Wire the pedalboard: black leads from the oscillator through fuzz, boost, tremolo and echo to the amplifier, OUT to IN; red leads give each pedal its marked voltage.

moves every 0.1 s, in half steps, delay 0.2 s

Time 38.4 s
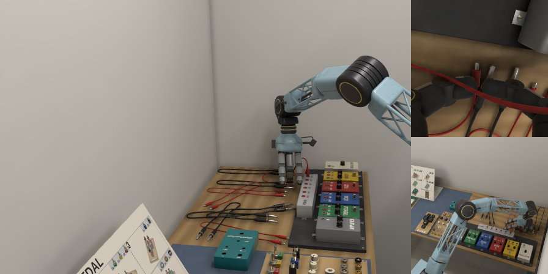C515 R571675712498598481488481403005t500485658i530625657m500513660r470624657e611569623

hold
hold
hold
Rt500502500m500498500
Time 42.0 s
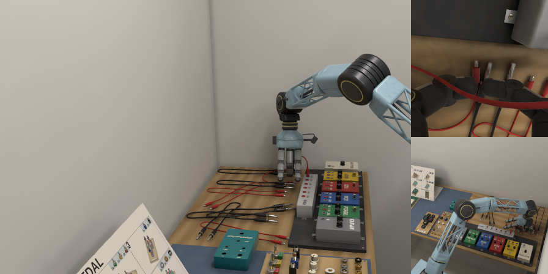C515 R572673712496598482480481404003t500485658i530624657m500512660r470625657e611567622

R504510500500510500500
R502510499498510501500
R502510499
R502510499500502500500
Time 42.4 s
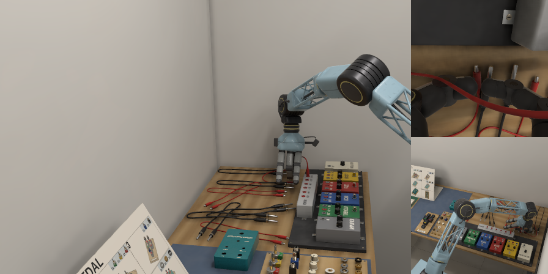C515 R573675712495598482472481406003t500485658i530624657m500512660r470625657e611567622

R500512500
R500512500
R500510500
R500510500
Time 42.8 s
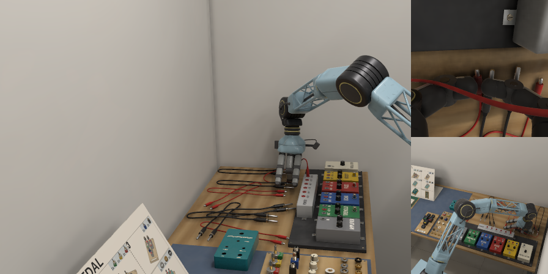C515 R573677712494598481470481407003t500485657i530624657m500512660r470625657e610568622

R500510500
R500498500m500501501
Rt500500501
Rm500500502
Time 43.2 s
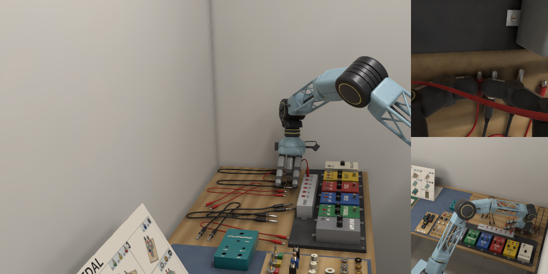C515 R573679712494598482470481407004t500485657i530624657m500512659r470625657e610569622

Rm500500501
hold
hold
hold
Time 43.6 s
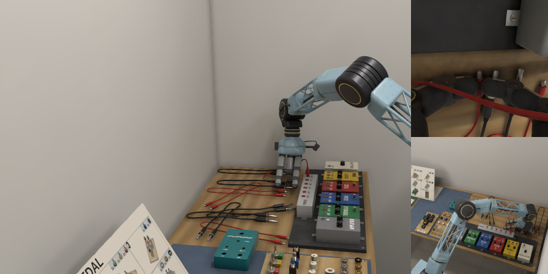C515 R573679712494598481470481407004t500485658i530624657m500512660r470625657e610569622

Rt500504500m500499500
R500498500t500505500
Rt500500499m500499499
R502500499t500503497i500497502m500493496r500498502
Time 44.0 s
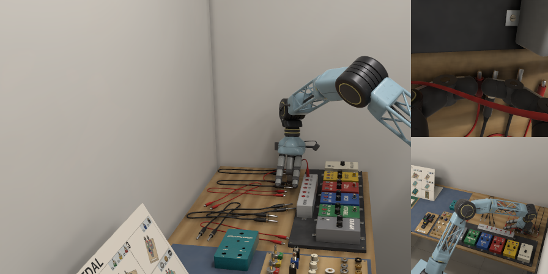C515 R573678712494598481470481407003t500486658i530624657m500512660r470625657e610569622

Rt500506495i500493506m500487493r500494505
Rt500509495i500493506m500485492r500490508
R500494500i500492506
R500490500i500492506r500492506
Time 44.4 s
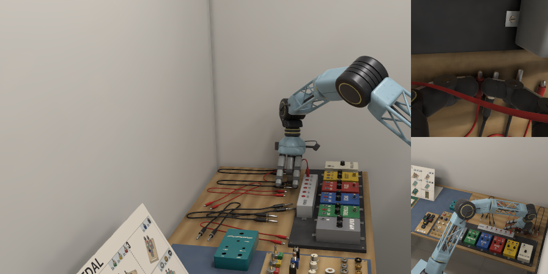C515 R573678712494598481470481407003t500486658i530620661m500512660r470621660e610569622

Ri500492506r500492505
Ri500492505r500492505
Ri500492505r500492505
Ri500492505r500492505
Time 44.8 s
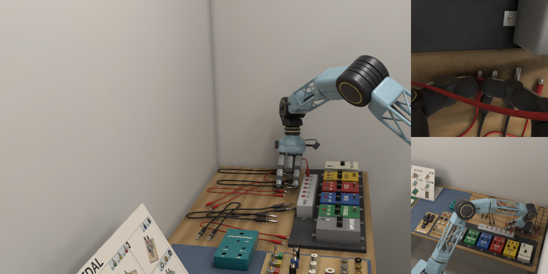C515 R573677712494598482470481407002t500486658i530611668m500512661r470611668e610568622

R499500503i500492505r500492505
R498498512504500498500i500493504r500492504
R498498522508502499500
R499500529510502498500
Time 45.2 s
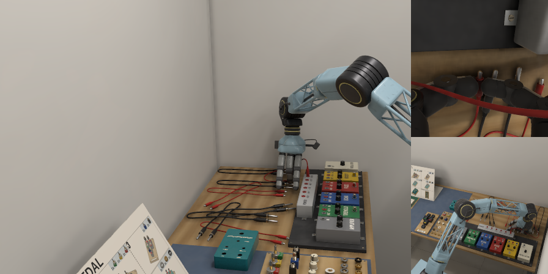C515 R573677712495598482470481407002t500486658i530602674m500512661r470601673e610568622

R500502532510500498500r500496501
R499506524507500497500
R498506516i500499500r500499501
R499506509t500506496i500506497m500489494r500505498
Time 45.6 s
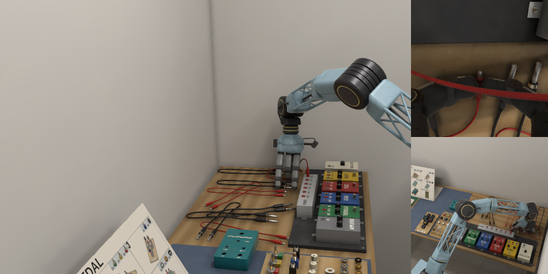C515 R573677719496599489469488406002t500486658i530599675m500512661r470595676e609570623

R502502504503500501500t500501498i500516491m500496497r500517491
Rt500498499i500519488m500501499r500527482
Rt500497499m500502499
R500500500m500503500
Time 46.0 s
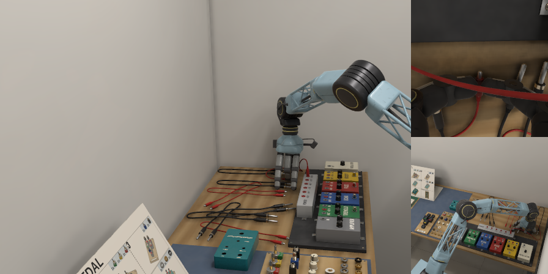C515 R573678720496599490469489406003t500486658i530609670m500512660r470605671e608572623

Ri500505496r500506495
Rm500501500
R500496500i500505496
R494486500i500505496
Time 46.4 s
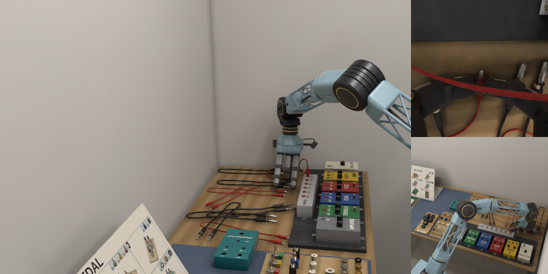C515 R572678720496599490469490406008t500483657i530615665m500514660r470624657e608571623

R487478501i500505496
R480478504i500505496
R474484506t500500501i500505495
R482492503i500504496
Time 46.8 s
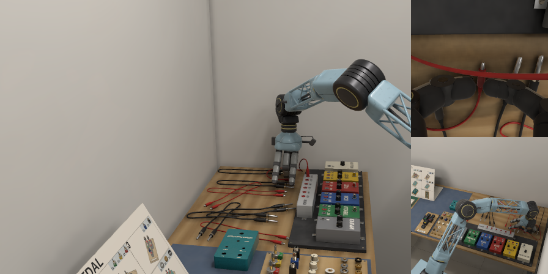C515 R571675720496599490469490406008t500483657i530620661m500514660r470625657e608571623

Ri500504496
hold
hold
hold
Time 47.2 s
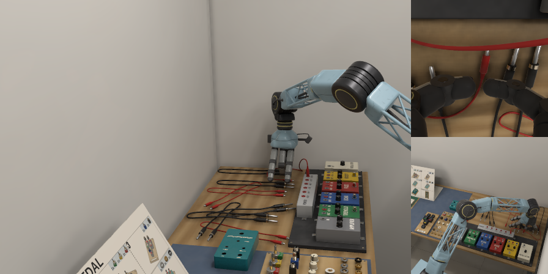C515 R568673721496599490469490406008t500483658i530620661m500514660r470625657e608572623

R500500500
hold
hold
hold
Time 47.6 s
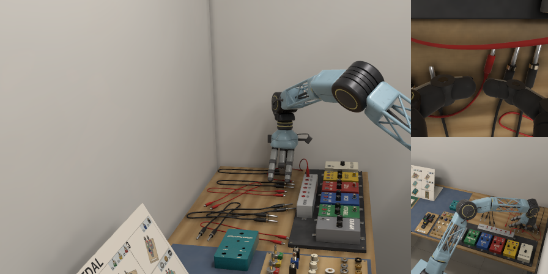C515 R568673721496599490469490406008t500483658i530621661m500514660r470625657e608572623

hold
hold
hold
R500492494497510499500t500502500i500504496m500499501
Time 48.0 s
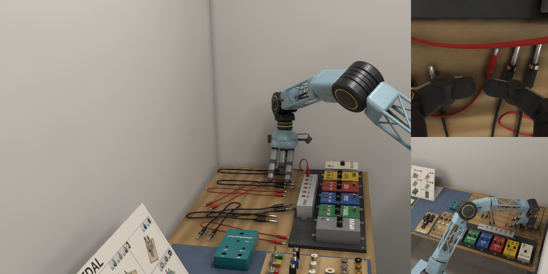C515 R568673721496599490469490406008t500483658i530621661m500514660r470625657e608572623

R500488489496520500500t500501499i500504497m500498499r500499501
R499498487494520502500t500503498i500501499m500495498r500494505
R499512492494518502500t500500499i500504496m500499500r500500501
R498512496t500502499i500501499m500498499r500499501
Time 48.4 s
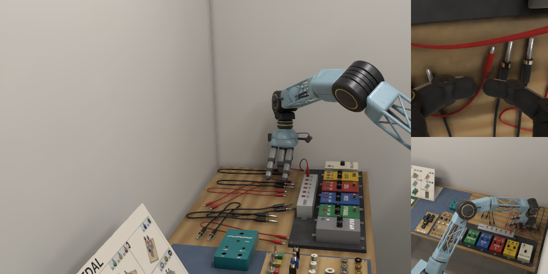C515 R567672720495599489460488409006t500484658i530622660m500513660r470624657e607572623

Rt500500501i500503498m500501501r500503497
Rm500501501
R500500500
hold
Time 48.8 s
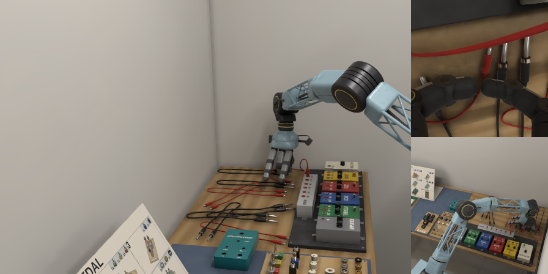C515 R567674719494599487455486412003t500485657i530625657m500512659r470623658e607572623

hold
hold
hold
hold
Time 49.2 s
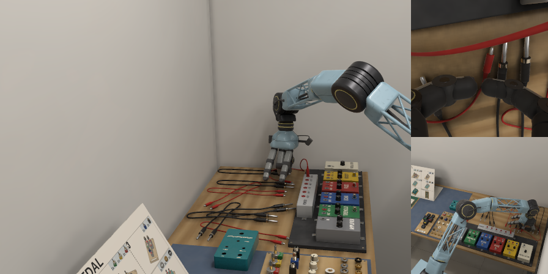C515 R567674719494599487455486412004t500485658i530623658m500512660r470624657e607572623

R499506487502516499500
R499512477503528501500
R499508481501520502500
R500502496500506500500
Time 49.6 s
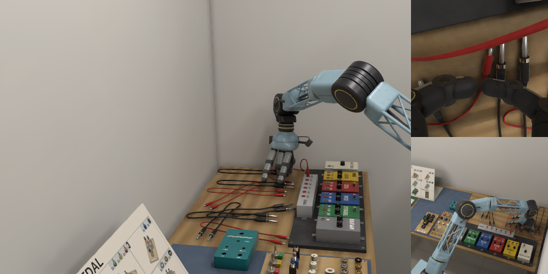C515 R567675717493599488448486416004t500485658i530623658m500512660r470624657e607572622

hold
hold
hold
R500504500
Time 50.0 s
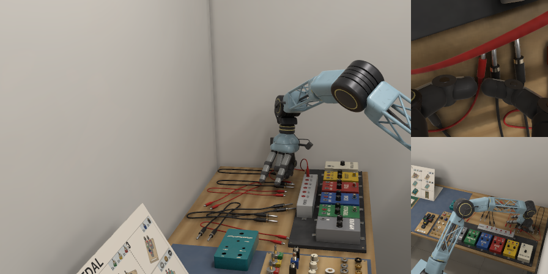C515 R567676715492599489443486419004t500485658i530623658m500512660r470624657e606571619

R500510500
R500512500
R500512500
R500512500
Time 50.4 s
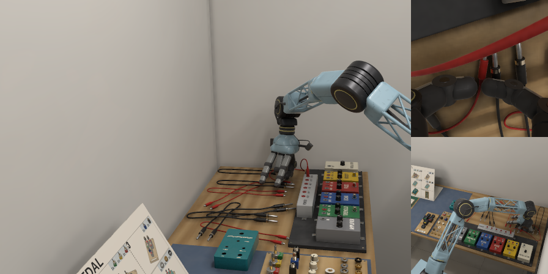C515 R567677716492599489444486419004t500485658i530623658m500512660r470624657e606572619

R500500500
R500496500m500503503
Rm500503503
hold
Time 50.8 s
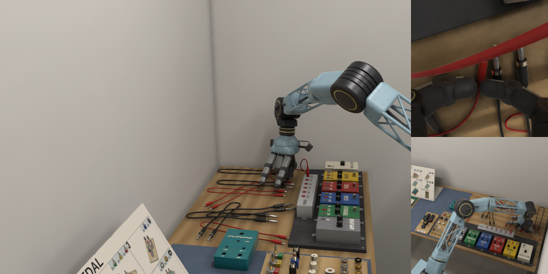C515 R567677716492599489444486419003t500485658i530623658m500511659r470624657e606572619

Rm500501501
hold
hold
hold
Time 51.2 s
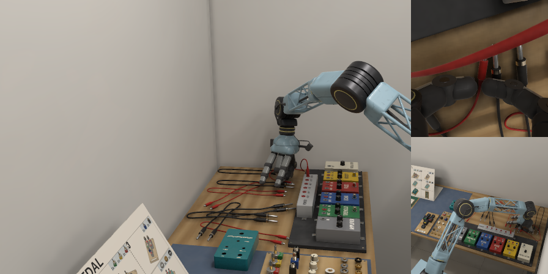C515 R567677716492599489444486419004t500485658i530623658m500512660r470624657e606572619

hold
Rm500501501
R500498500
R500492500
R499490498
R500494494500506500500m500500499
R499500492500512500500
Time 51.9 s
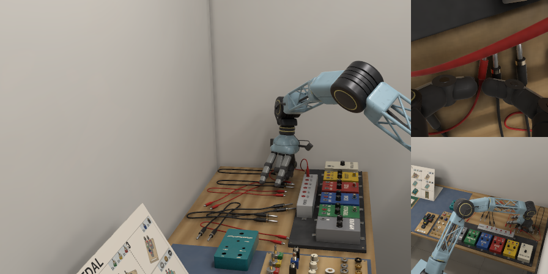C515 R567677716492599489444486419005t500485658i530623658m500513661r470624657e606572619

R498504496
R500508500
R500512500
R500512500
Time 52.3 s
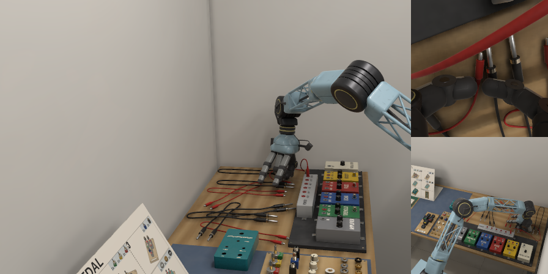C515 R567676714491599489439486422005t500485658i530623658m500513660r470624657e605571618

R500512500m500500501
R500498500
Rm500501503
hold
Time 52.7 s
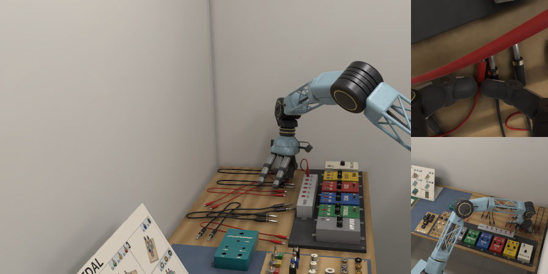C515 R567678715491599489439486422003t500485658i530623658m500511658r470624657e605572618

Rm500501501
hold
hold
R500500500t500499500m500503501
R500494500m500504501
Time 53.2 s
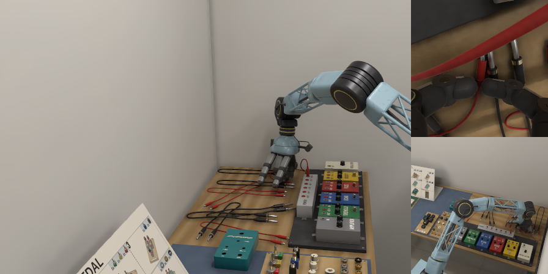C515 R567677715491599489439486422004t500485658i530623658m500512660r470624657e605571618

R500490500
R499492498t500499500m500502500
R498496496m500499500
R500502494
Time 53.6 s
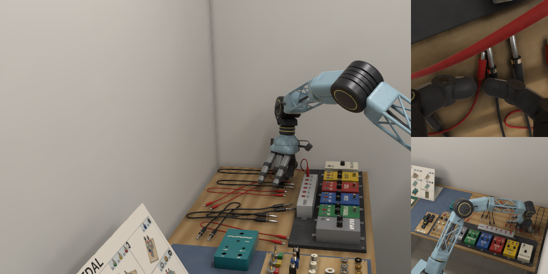C515 R567676715491599489439486422007t500484658i530623658m500515661r470624657e605571618

R501506497
R500510500
R500512500
R500498500m500501500
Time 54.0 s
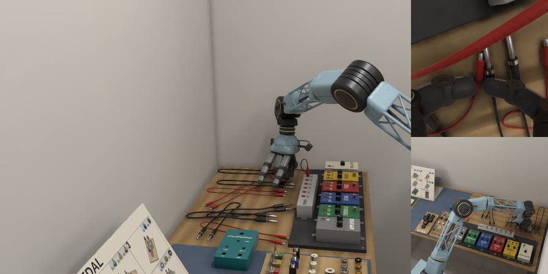C515 R566676714491599489439486422007t500484658i530623658m500514661r470624657e605571617

hold
hold
hold
R500500500
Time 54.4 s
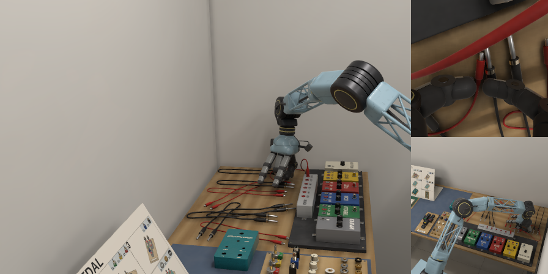C515 R566677714491599489439486422007t500484658i530623658m500514660r470624657e605571617

hold
Rt500501500m500499500
R497494503t500501499i500501499m500498499r500499501
R491490510499502498500t500501500m500499500r500501500
R471494529503520497500m500499500r500500501
R452502546506538493500t500503499i500499501m500496498r500495504
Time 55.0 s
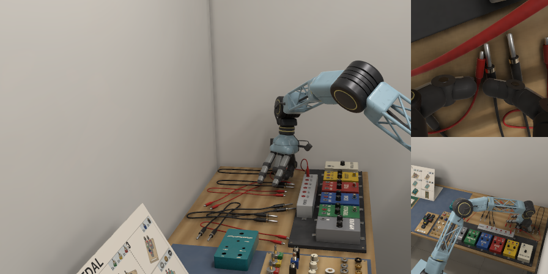C515 R566676714492599489439486422006t500484658i530623658m500513659r470624657e605571617

R460510534504530494500i500494505m500495498r500493506
R486512512t500500501i500503498m500500501r500501498
R501506502503502501500t500499501r500503497
Ri500505495r500504496
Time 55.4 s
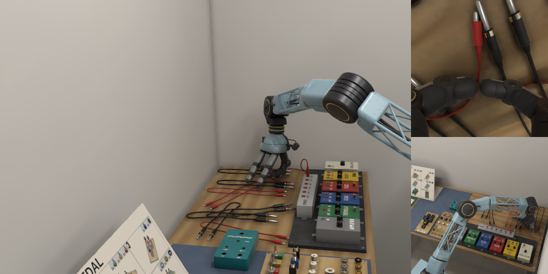C515 R559677722494600493425491435000t500486657i530620661m500510658r470617664e601580621

hold
hold
R499502498
R499506498r500506495
R500510500501500502500
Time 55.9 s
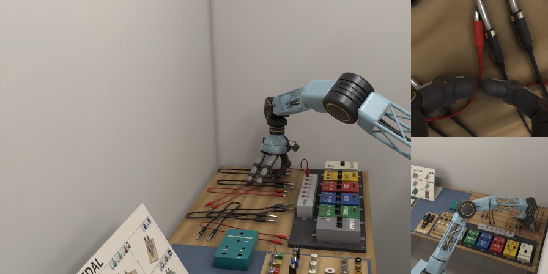C515 R559677722494600494425491435003t500485658i530624657m500512660r470616665e600580620

R500512500
R500510500r500505496
R500500500r500505496
Rr500505496
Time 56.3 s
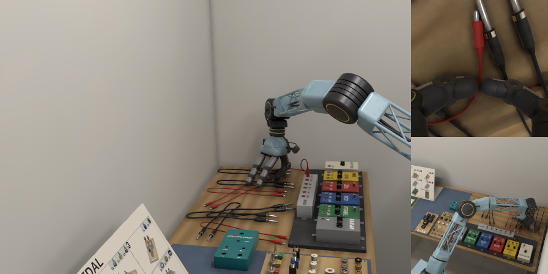C515 R559679722493600494425491435003t500486658i530624657m500512660r470618663e600580620

Rr500504496
Rr500503497
hold
hold
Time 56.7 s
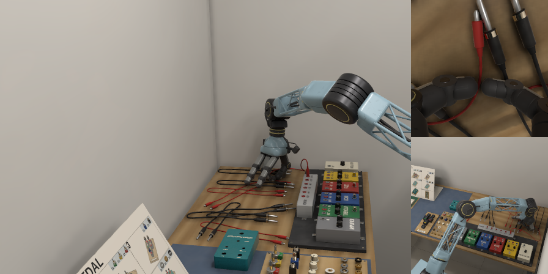C515 R559679722493600494425491435003t500486658i530624657m500512660r470622659e600580620

R504498505t500499501
R508498510
R516498513500496500500t500499500
R524498512499494498500
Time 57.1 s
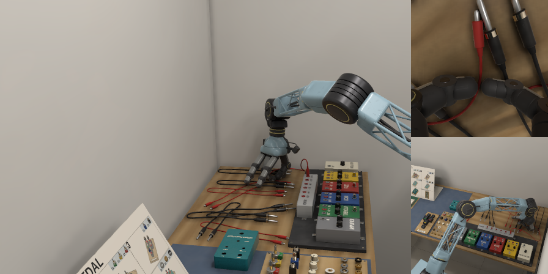C515 R559679722493600494425491435003t500485658i530624657m500512660r470624657e600580621

R529498503499492498500
R527500497500492500500
R518498492
R514500492500498500500t500501500
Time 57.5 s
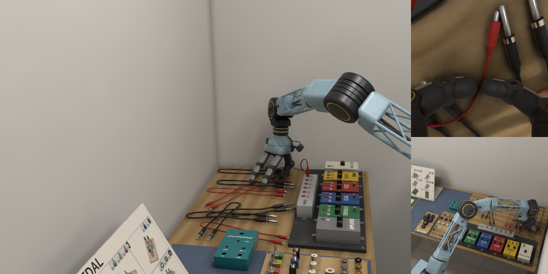C515 R564679724494600494427491432004t500485658i530624657m500512660r470624657e601580622

hold
hold
hold
hold
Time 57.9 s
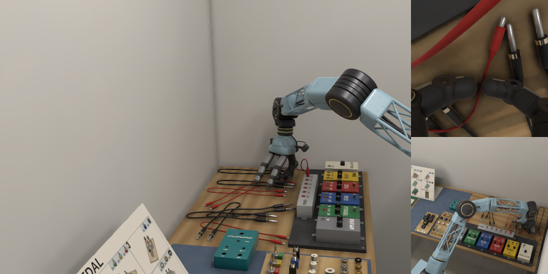C515 R567679723494600494429491430004t500485658i530624657m500512660r470624657e602577621

R502498495500502500500t500498500m500502500
R506498489498506501500
R511498480497510503500
R514498477497514503500
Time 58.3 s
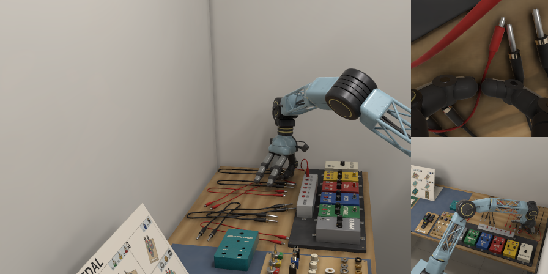C515 R567679722494600494429491431004t500485658i530624657m500512660r470624657e602577620

R515498474497516503500
R514498477497514503500
R513498484499510503500
R507500491
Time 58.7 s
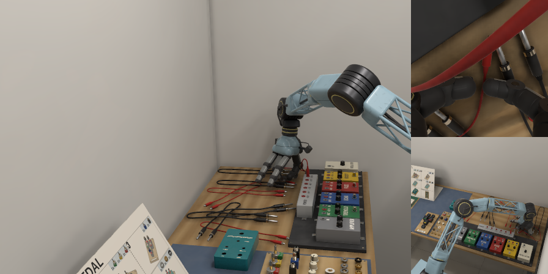C515 R570678717491599492423488438007t500484658i530624657m500514660r470624657e603573617

R502500495500502500500
hold
hold
hold
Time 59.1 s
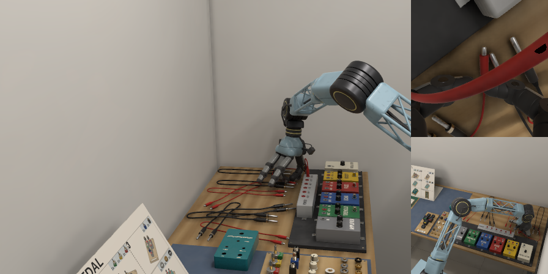C515 R571678715489599492420487442007t500484658i530624657m500514660r470624657e604571614

hold
hold
hold
R500494500t500501500
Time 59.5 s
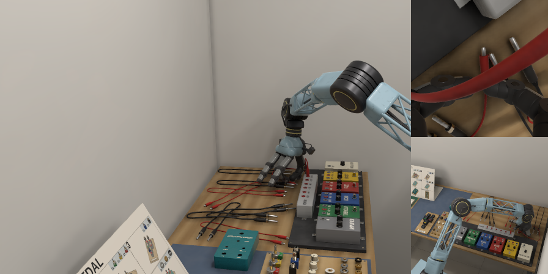C515 R571678715489599492420487442007t500483658i530624657m500514660r470624657e604571614

R499486498498496501500t500502499i500498502m500497499r500498501
R500488489494478507500t500504498i500495504m500494497r500493506
R501496482489464511500i500493506r500493506
R503498486492472508500t500500501i500502499m500501501r500503498
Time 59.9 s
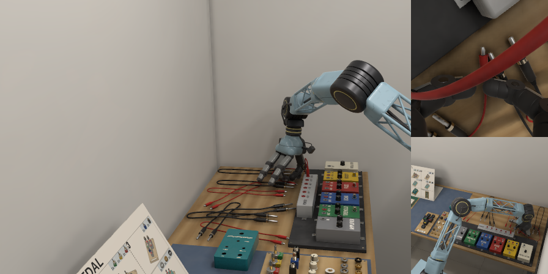C515 R571677715489599492420486441006t500484658i530624657m500514660r470624657e604570614

R500500496t500499501
hold
hold
hold
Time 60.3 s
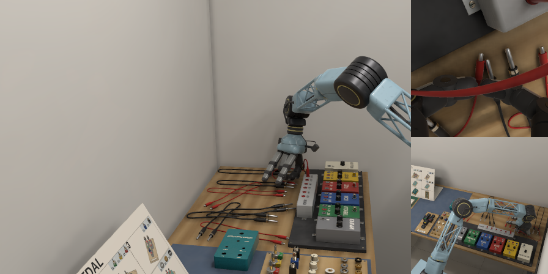C515 R571676712486598485433479428002t500486657i530624658m500511659r470623658e608568617

R499504498
R500510500
R500512500498502501500
R500512500
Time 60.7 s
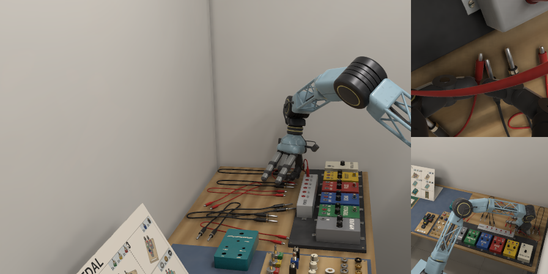C515 R571676712486598485433479429004t500485658i530624658m500512660r470625657e608569617

R500512500500500500500
R500498500
Rm500502503
Rm500502502
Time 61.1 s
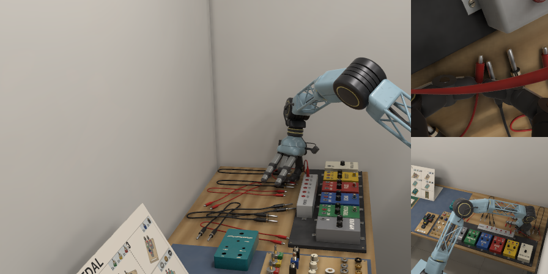C515 R571678712485598484433478429003t500485658i530624658m500511658r470625657e607569618

Rm500501501
hold
hold
R501502502501500497500
